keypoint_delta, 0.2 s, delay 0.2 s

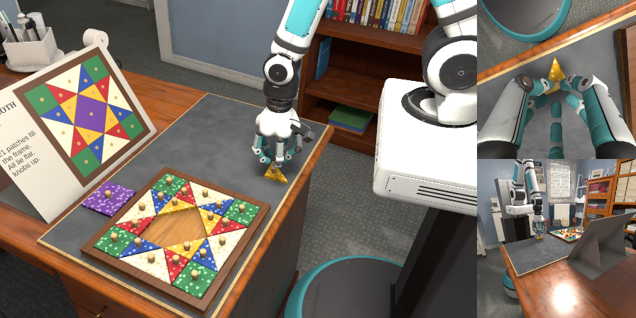R 97 628 783, 1 100 0, -97 1 25, 27, tips 0 -22 146, 21 -7 146, 13 17 146, -13 17 146, -21 -7 146. Base. Camera 704, 0 63 78, 100 -1 0

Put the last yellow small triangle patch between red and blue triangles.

R500532500490499503508499499t500506500i496502500m497497500r502497500l504502500 B500500500
